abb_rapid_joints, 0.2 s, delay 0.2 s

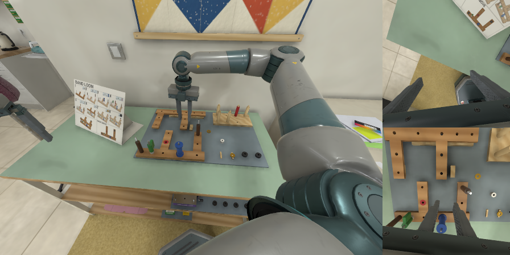R joints 104 45 -100 105 -81 87 -81, 590 -247 177, 0 1 -100, -64 -77 0, 37. L joints 107 49 -95 92 102 -97 43, 632 336 252, 0 0 -100, 0 -100 0, 128. Torso joints 658. Base. Head -28 43. Camera 126 -38 588, 64 -34 -69, -47 -88 0
T_ROB_R: MoveAbsJ [103.7,45.3,-99.6,105.3,-80.5,87.4,-81.0], vmax, fine, tool0;
T_ROB_R: g_MoveTo 36.5;
T_ROB_L: MoveAbsJ [107.2,48.7,-95.2,91.5,101.6,-97.4,43.1], vmax, fine, tool0;
T_ROB_L: g_MoveTo 128.0;
Set_torso [658.0];
Set_base [0.0,0.0,0.0];
Set_head [-28.0,43.3];

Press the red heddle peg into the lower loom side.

T_ROB_R: MoveAbsJ [104.1,56.8,-100.7,100.6,-82.4,89.7,-99.4], vmax, fine, tool0;
Set_base [0.0,-0.1,0.0];
